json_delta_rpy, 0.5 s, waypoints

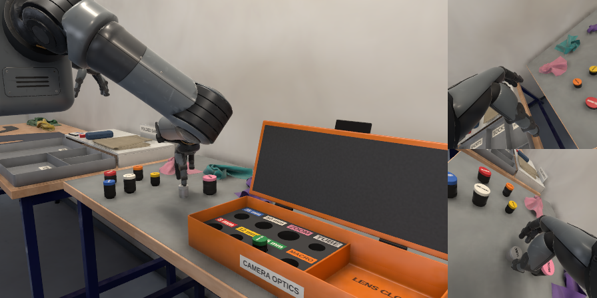R 495 7 64, 0 0 -100, 50 86 0, 51, tips 16 13 124, 27 81 125, 6 81 124, -13 40 67. L 408 456 318, 1 1 -100, -100 1 -1, 96, tips 17 13 122, 29 -106 123, 6 -107 125, -18 -107 121. Camera -159 -885 397, 67 71 -21, 73 -68 0

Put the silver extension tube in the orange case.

{"right": {"position": {"x": -0.8, "y": 0.3, "z": -30.9}, "thumb": {"thumb_x": 0.1, "thumb_y": -0.3, "thumb_z": 0.0}, "index": {"index_x": -0.2, "index_y": 0.0, "index_z": 0.0}, "middle": {"middle_x": 0.0, "middle_y": 0.1, "middle_z": 0.0}, "ring": {"ring_x": 0.0, "ring_y": 0.0, "ring_z": 0.1}}, "left": {"position": {"x": -0.1, "y": -0.3, "z": 0.2}}}
